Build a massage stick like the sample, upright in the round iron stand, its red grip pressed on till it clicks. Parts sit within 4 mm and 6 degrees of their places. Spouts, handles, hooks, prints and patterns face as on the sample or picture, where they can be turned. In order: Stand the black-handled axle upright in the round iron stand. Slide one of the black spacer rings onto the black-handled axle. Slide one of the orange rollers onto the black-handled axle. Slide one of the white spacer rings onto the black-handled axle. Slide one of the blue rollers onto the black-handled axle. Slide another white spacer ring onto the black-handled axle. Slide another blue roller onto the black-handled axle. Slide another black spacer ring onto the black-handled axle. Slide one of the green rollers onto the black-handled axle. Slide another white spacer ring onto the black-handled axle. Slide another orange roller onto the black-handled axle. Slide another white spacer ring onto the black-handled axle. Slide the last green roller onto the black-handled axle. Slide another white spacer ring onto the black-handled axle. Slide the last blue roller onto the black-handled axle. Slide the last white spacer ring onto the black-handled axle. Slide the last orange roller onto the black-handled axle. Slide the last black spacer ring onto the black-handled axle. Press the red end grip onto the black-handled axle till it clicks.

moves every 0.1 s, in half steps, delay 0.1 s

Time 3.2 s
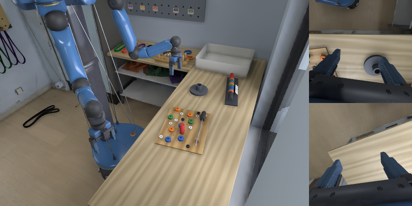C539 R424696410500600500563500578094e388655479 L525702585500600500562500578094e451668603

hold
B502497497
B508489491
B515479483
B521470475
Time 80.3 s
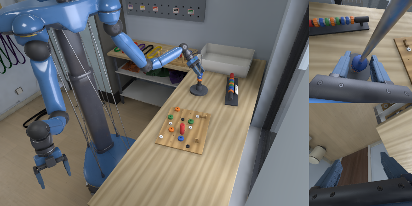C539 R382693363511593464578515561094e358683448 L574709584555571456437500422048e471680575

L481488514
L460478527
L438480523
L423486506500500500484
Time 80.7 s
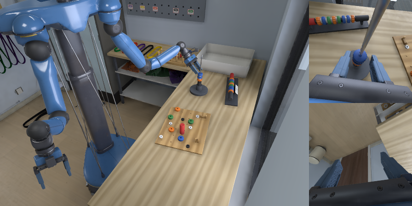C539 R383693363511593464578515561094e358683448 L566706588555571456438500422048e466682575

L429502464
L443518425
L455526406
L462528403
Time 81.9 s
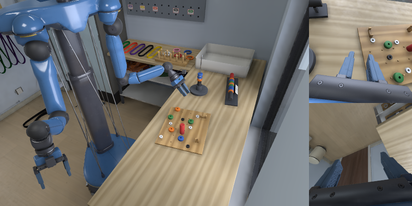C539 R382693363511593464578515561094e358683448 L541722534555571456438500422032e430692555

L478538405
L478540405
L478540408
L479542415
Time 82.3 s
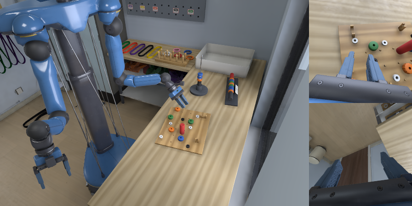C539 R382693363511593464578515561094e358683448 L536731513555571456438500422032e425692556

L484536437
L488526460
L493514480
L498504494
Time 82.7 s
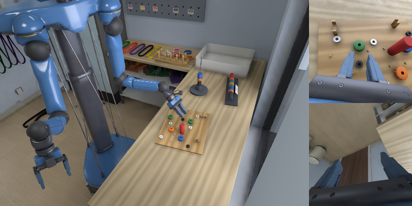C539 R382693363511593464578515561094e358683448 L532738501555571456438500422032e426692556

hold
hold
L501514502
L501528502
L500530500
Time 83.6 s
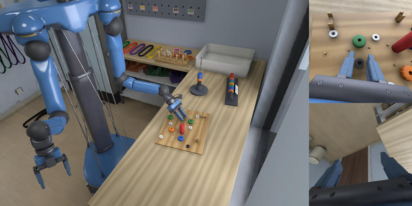C539 R382693363511593464578515561094e358683448 L532745501555571456437500422032e426692556

hold
hold
L500498500500500500468
hold
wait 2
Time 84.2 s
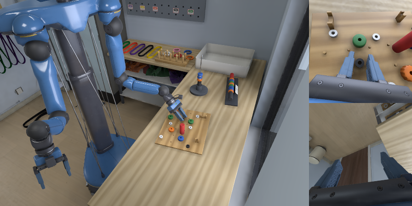C539 R382693363511593464578515561094e358683448 L532745500555571456437500422032e427692556

hold
hold
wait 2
L500474503
L501448507
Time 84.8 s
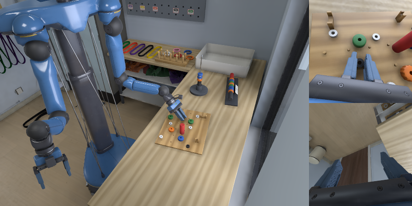C539 R382693363511593464578515561094e358683448 L532745500555571456437500422020e426692556

L506428522
L512416540
L518414556
L520418565500498500500
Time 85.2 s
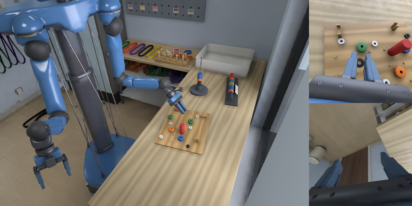C539 R382693363511593464578515561094e358683448 L534728507555571456437500422020e426692556

L522424571
L524428572
L526428575
L526430575
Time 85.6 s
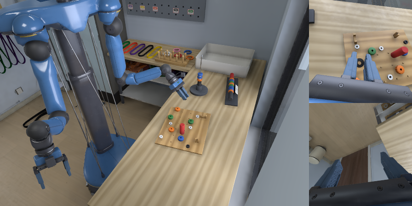C539 R382693363511593464578515561094e358683448 L539711523556570456438500422020e431692555

L528432577500498500500
L527434580
L529436581
L530436580501498502500
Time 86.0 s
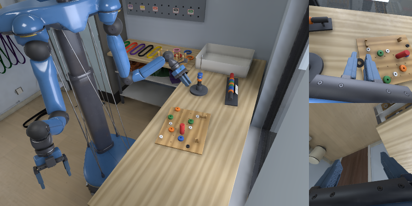C539 R382693363511593464578515561094e358683448 L545696540556570456439500421020e444691557

L530438580
L532440581
L533442583
L534442584502498499500
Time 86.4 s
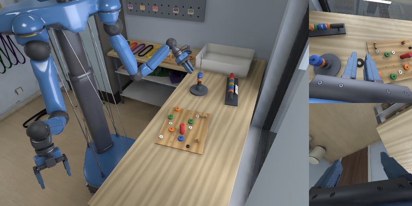C539 R382693363511593464578515561094e358683448 L552682558556571457439500421020e459687565

L536444583
L537446582
L543452582
L545460578500498500500
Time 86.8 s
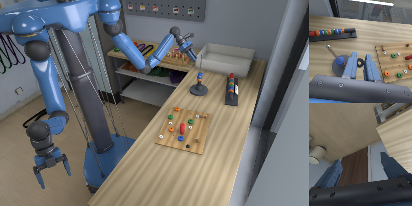C539 R382693363511593464578515561094e358683448 L559672574556571457440500420020e470681573

L539472559
L530484537
L516494518
L504498505
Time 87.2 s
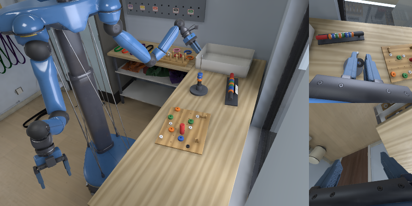C539 R383693363511593464578515561094e358683448 L568665588556571458440500420020e480672582

hold
hold
L500500500
hold
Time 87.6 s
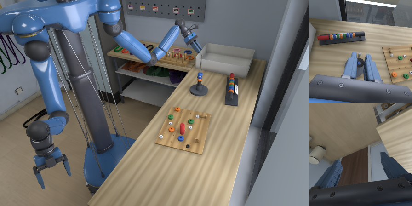C539 R382693363511593464578515561094e358683448 L568665588557571458440500420020e480672582

hold
L500500500
L500500500
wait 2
L513502491
L527502482
L527504479
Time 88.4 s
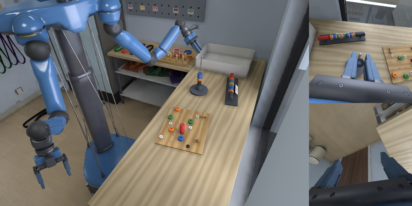C539 R382693363511593464578515561094e358683448 L569666588557571458440500420020e480672582

L521506484
L512508492
L503508497
L498512501
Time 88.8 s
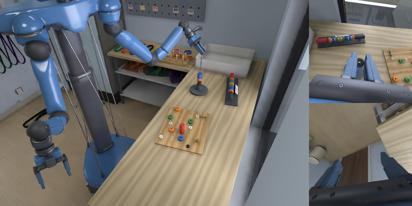C539 R383693363511593464578515561094e358683448 L574667584557571458440500420020e482671580

L498518501
L500530500
L500544500
L500564500
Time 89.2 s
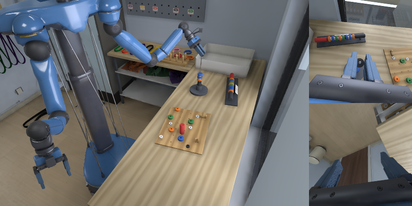C539 R382693363511593464578515561094e358683448 L574673584557571458440500420020e479674579

L500580500
L498592501
L498594501
L500584500
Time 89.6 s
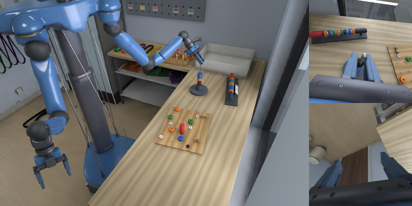C539 R382693363511593464578515561094e358683448 L574691584557571458440500420020e473678576

L500570500
L498552501
L498532501500500500514
L500514500
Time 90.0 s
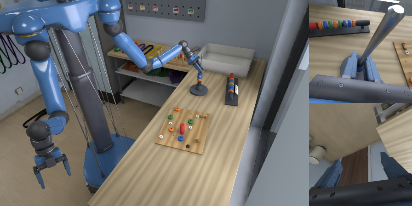C539 R383693363511593464578515561094e358683448 L574705584557571458440500420020e471680575

hold
hold
hold
L500500500
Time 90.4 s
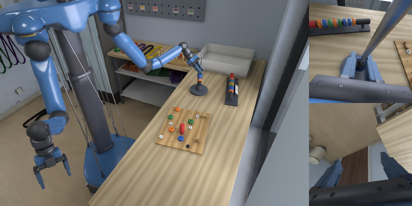C539 R382693363511593464578515561094e358683448 L574706584557571458440500420035e470680575

hold
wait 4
L499498498
hold
hold
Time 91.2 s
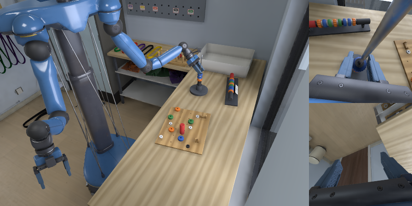C539 R382693363511593464578515561094e358683448 L574706584557571458440500420034e470680575

L498500501
L495498504
L481488514
L460478527
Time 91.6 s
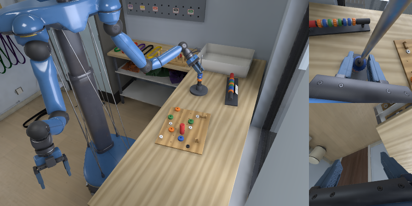C539 R382693363511593464578515561094e358683448 L573706585557571458440500420034e470680575

L438466536
L424458529500500500513
L427466484
L441482432500502500500
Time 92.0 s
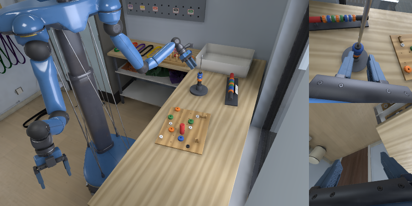C539 R382693363511593464578515561094e358683448 L557698589557571458441500420034e461685574

L458498401
L474508392
L482516391
L484520394498502501500
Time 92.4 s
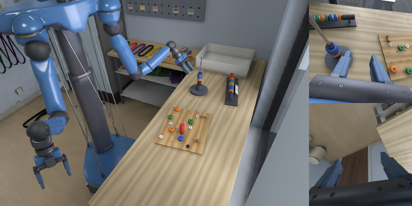C539 R382693363511593464578515561094e358683448 L551698569557571458440501420047e452689565

L488522396
L491526396499502498500
L493530395
L494532396500502500500
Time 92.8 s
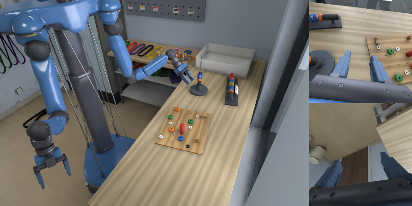C539 R382693363511593464578515561094e358683448 L548704546556571457439500421047e443691558

L494536399
L495540400
L495546400
L496550405499502498500
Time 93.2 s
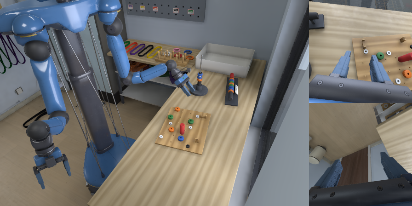C539 R382693363511593464578515561094e358683448 L547713523556571457439500421047e438692554

L496556408
L496562410
L497568420
L496572432
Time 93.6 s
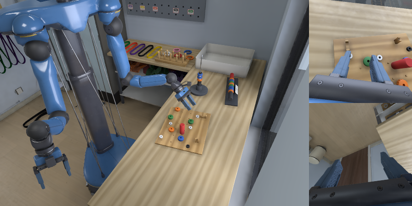C539 R382693363511593464578515561094e358683448 L546726503556571456438500422047e437692553

L496562453498502501500
L498546473
L498524489500500500500
hold
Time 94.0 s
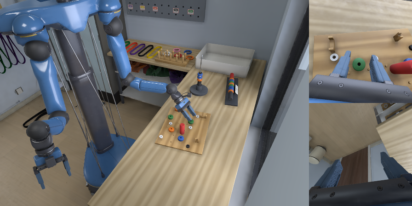C539 R383693363511593464578515561094e358683448 L545738493555571456438500422047e439692551

hold
hold
L501512502
L501524502
L500526500
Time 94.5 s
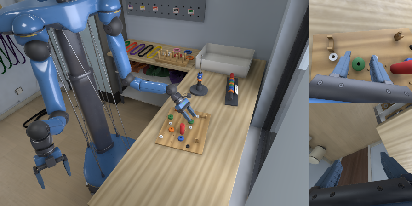C539 R382693363511593464578515561094e358683448 L545739493555571456438500422047e439692551

L498522501
L498516501
L500508500
hold
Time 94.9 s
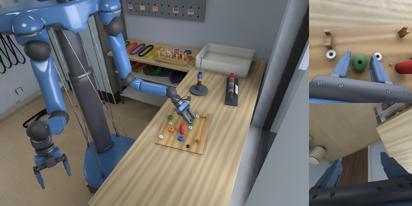C539 R382693363511593464578515561094e358683448 L545744493555571456438500422047e440692551

hold
L500500500500500500460
L500500500500500500460
L500500500500500500460
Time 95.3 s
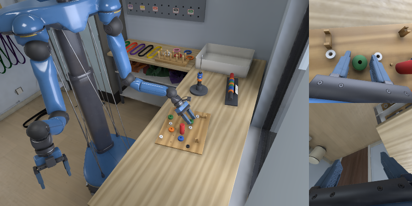C539 R382693363511593464578515561094e358683448 L545745493555571456438500422039e440692550

L500498500500500500461
hold
hold
L498500501
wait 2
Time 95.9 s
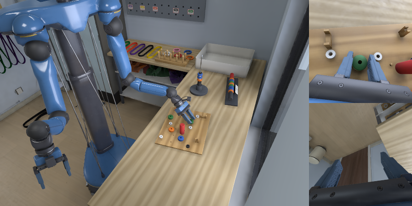C539 R382693363511593464578515561094e358683448 L545744493555571456438500422037e440692551

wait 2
L501474502
L501446507
L503424524
L506414546
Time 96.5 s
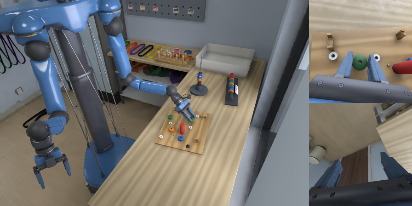C539 R383693363511593464578515561094e358683448 L545739494555571456438500422037e439692551

L507414563
L510420571
L512422577500498500500
L512426580
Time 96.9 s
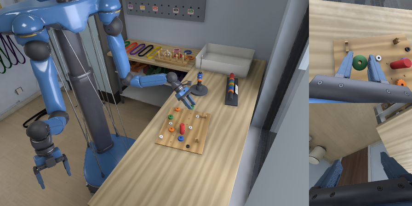C539 R382693363511593464578515561094e358683448 L546720507555571456438500422037e438692553

L513428582
L514430583
L514432586500498500500
L516434587
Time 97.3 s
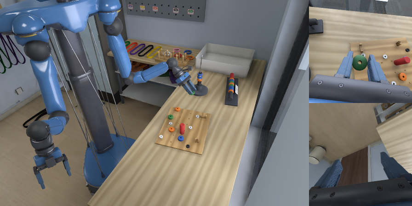C539 R382693363511593464578515561094e358683448 L549702527556571456438500421037e444691555

L516436587
L516438587
L517438589
L520440589500498500500
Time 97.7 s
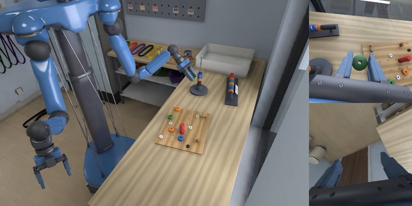C539 R382693363511593464578515561094e358683448 L552690544556570456439500421037e452689558

L520442589
L520442589
L522444592
L525446592501498502500
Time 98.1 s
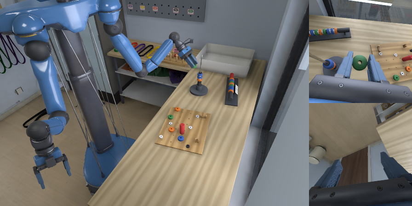C539 R382693363511593464578515561094e358683448 L557675566556570457439500420037e468683570

L528452590
L531460584
L530472567
L524484545
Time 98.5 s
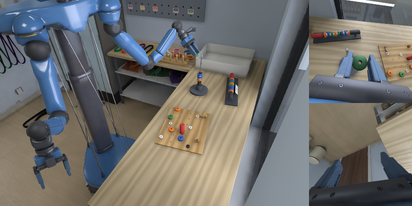C539 R382693363511593464578515561094e358683448 L564665585556571457440499420037e478674582

L514494522
hold
hold
hold
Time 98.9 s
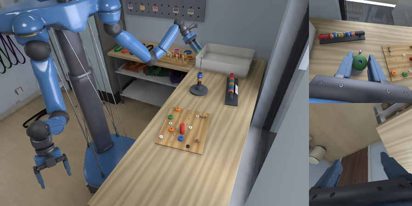C539 R383693363511593464578515561094e358683448 L567664590556571458440500420037e479672583

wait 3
L500500500
hold
hold
L516502488
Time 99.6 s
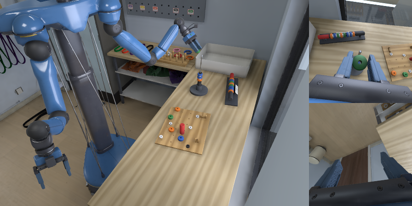C539 R382693363511593464578515561094e358683448 L567664590556571458440500420037e479672583

L533504477
L534504475
L527504479
L515506487
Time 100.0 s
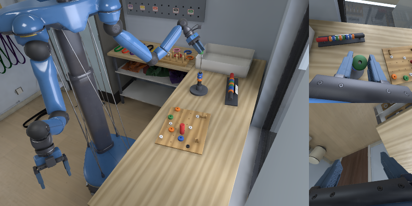C539 R383693363511593464578515561094e358683448 L573665585556571458440500420037e482671581

L505510496
L500512500
L498518501
L498530501
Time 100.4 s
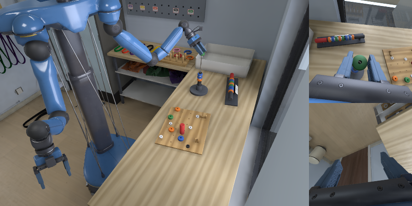C539 R382693363511593464578515561094e358683448 L574669584556571458440500420037e482672580

L500542500
L500560500
L500576500
L500586500
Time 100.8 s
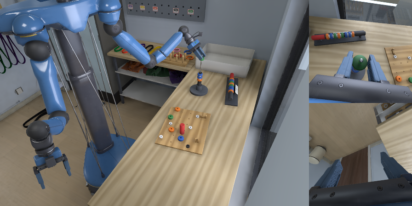C539 R382693363511593464578515561094e358683448 L574682584556571457440499420037e477676578

L498588501
L498580501
L500566500
L500548500
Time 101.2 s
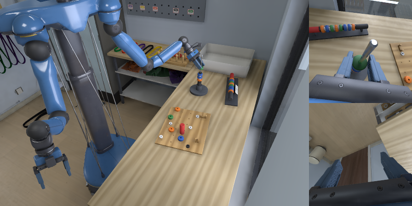C539 R382693363511593464578515561094e358683448 L574698584556571457440499420037e473679576

L498532501500500500511
L498514501
hold
hold
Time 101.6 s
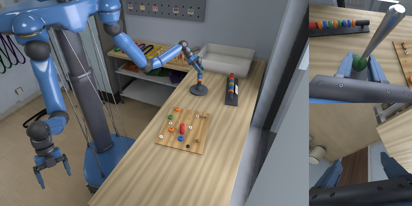C539 R382693363511593464578515561094e358683448 L574703584556571457440500420037e471680575

hold
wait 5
L500498500
hold
hold
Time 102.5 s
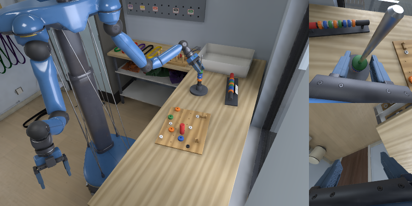C539 R382693363511593464578515561094e358683448 L574703584556571457440500420048e471680575

hold
L481488514
L459478526
L435480514
L425490491500500500484
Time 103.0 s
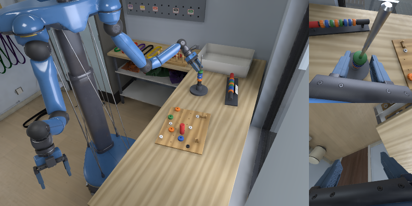C539 R383693363511593464578515561094e358683448 L568700588556571458440500420048e466682575

L437508449500502500500
L456522414
L471530397500504500500
L477532395
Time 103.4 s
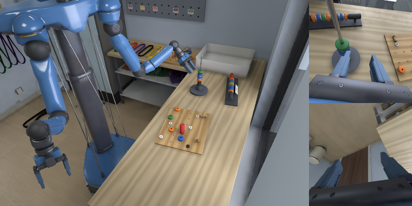C539 R382693363511593464578515561094e358683448 L555703575556571457439500420040e453688566

L480532395500504500500
L481532397
L483532398499504498500
L484532397
